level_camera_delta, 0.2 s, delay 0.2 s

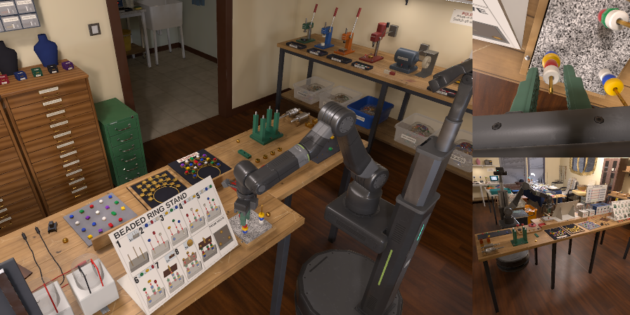R 45 966 994, 0 100 0, 42 0 91, 27. Base. Camera 1065, 1 56 83, 100 -1 0

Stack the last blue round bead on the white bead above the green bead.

R513448529500500500500 B500500500
